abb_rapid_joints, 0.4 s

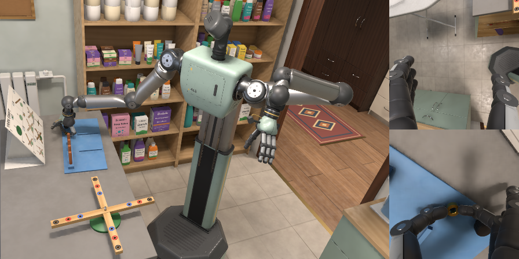R joints 11 28 52 57 -14 -78 43, 357 -742 856, 1 -15 -99, 8 -98 15, 14, tips 0 -19 129, 23 89 139, 0 13 131, -23 90 139. L joints 39 111 2 144 -84 24 -168, 361 390 1350, 42 3 -91, -59 -75 -29, 126, tips 0 76 145, 23 -74 147, 0 -74 147, -23 -74 147. Torso joints 917. Base. Camera 1455 697 2151, -73 -39 -56, -55 82 14
T_ROB_R: MoveAbsJ [11.4,27.5,51.8,57.3,-13.9,-77.9,43.1], vmax, fine, tool0;
T_ROB_R: g_MoveTo 14.4;
T_ROB_R: Set_thumb [0.0,-18.8,128.6];
T_ROB_R: Set_index [23.0,89.3,139.5];
T_ROB_R: Set_middle [0.0,13.2,130.6];
T_ROB_R: Set_ring [-23.0,90.3,139.0];
T_ROB_L: MoveAbsJ [39.1,110.8,1.8,143.9,-83.9,24.1,-168.3], vmax, fine, tool0;
T_ROB_L: g_MoveTo 126.1;
T_ROB_L: Set_thumb [0.0,75.8,144.9];
T_ROB_L: Set_index [23.0,-74.1,146.5];
T_ROB_L: Set_middle [0.0,-74.1,146.5];
T_ROB_L: Set_ring [-23.0,-74.1,146.5];
Set_torso [916.6];
Set_base [0.0,0.0,0.0];

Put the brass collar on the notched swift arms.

T_ROB_R: MoveAbsJ [11.3,26.9,52.9,61.1,-14.5,-81.4,43.0], vmax, fine, tool0;
T_ROB_R: g_MoveTo 0.1;
T_ROB_R: Set_thumb [0.0,-11.8,125.2];
T_ROB_R: Set_index [23.0,80.5,144.3];
T_ROB_R: Set_middle [0.0,1.2,123.6];
T_ROB_R: Set_ring [-23.0,86.6,141.9];
Set_base [0.0,0.1,0.0];
